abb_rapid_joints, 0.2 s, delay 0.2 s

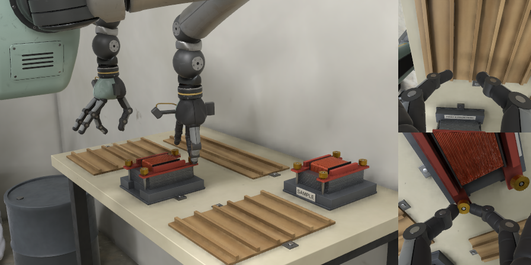R joints 98 17 -115 112 -66 -2 114, 429 -54 76, 1 0 -100, 37 93 1, 11, tips 0 -16 144, 23 101 131, 0 13 145, -23 102 129. L joints 106 55 -125 137 -69 -9 -13, 354 253 100, 0 0 -100, 100 1 0, 33, tips 0 26 145, 23 -102 129, 0 -25 147, -23 -102 129. Torso joints 813. Base. Camera -221 -1081 470, 53 81 -27, 83 -55 -3
T_ROB_R: MoveAbsJ [97.6,17.4,-115.4,112.2,-65.7,-2.5,114.3], vmax, fine, tool0;
T_ROB_R: g_MoveTo 11.4;
T_ROB_R: Set_thumb [0.0,-16.4,143.7];
T_ROB_R: Set_index [23.0,100.8,130.8];
T_ROB_R: Set_middle [0.0,12.7,144.9];
T_ROB_R: Set_ring [-23.0,102.3,129.3];
T_ROB_L: MoveAbsJ [106.5,55.4,-124.6,136.6,-68.6,-8.5,-12.8], vmax, fine, tool0;
T_ROB_L: g_MoveTo 33.2;
T_ROB_L: Set_thumb [0.0,26.2,144.8];
T_ROB_L: Set_index [23.0,-102.3,128.9];
T_ROB_L: Set_middle [0.0,-24.7,146.6];
T_ROB_L: Set_ring [-23.0,-102.5,128.9];
Set_torso [813.2];
Set_base [0.0,0.0,0.0];

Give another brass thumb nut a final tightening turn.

T_ROB_R: MoveAbsJ [96.5,17.8,-113.6,112.6,-67.4,-3.3,133.6], vmax, fine, tool0;
T_ROB_R: g_MoveTo 0.0;
T_ROB_R: Set_thumb [0.0,4.3,133.8];
T_ROB_R: Set_index [23.0,103.7,127.8];
T_ROB_R: Set_middle [0.0,-16.5,129.0];
T_ROB_R: Set_ring [-23.0,102.8,128.7];
T_ROB_L: MoveAbsJ [106.6,55.7,-124.6,136.9,-68.6,-8.6,-12.8], vmax, fine, tool0;
T_ROB_L: g_MoveTo 33.6;
T_ROB_L: Set_thumb [0.0,26.1,145.0];
T_ROB_L: Set_index [23.0,-102.2,128.9];
T_ROB_L: Set_middle [0.0,-24.5,146.9];
T_ROB_L: Set_ring [-23.0,-102.3,128.4];
Set_base [0.0,0.1,0.0];
